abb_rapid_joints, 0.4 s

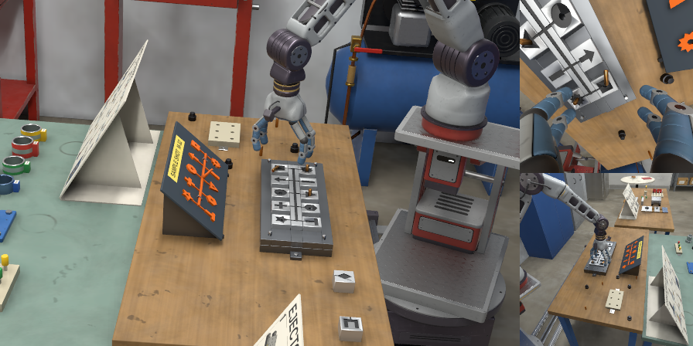R joints 36 34 103 -3 48 62, 717 -321 89, -8 1 -100, -10 -100 0, 97, tips 18 -57 147, 18 56 147, -18 57 147, -18 -57 147. Torso joints 396. Base. Camera 2455 261 967, -83 -30 -46, -38 92 8
MoveAbsJ [35.7,33.6,103.1,-3.2,47.5,62.2], vmax, fine, tool0;
g_MoveTo 97.0;
Set_thumb [18.1,-56.6,146.8];
Set_index [18.4,56.4,146.7];
Set_middle [-18.4,56.9,146.8];
Set_ring [-18.4,-56.8,146.8];
Set_torso [395.7];
Set_base [0.0,0.0,0.0];

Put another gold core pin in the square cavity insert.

MoveAbsJ [36.9,32.3,105.9,0.0,42.0,58.0], vmax, fine, tool0;
g_MoveTo 71.4;
Set_thumb [18.1,-47.0,146.9];
Set_index [18.4,38.6,139.7];
Set_middle [-18.4,39.1,139.8];
Set_ring [-18.4,-38.9,139.8];
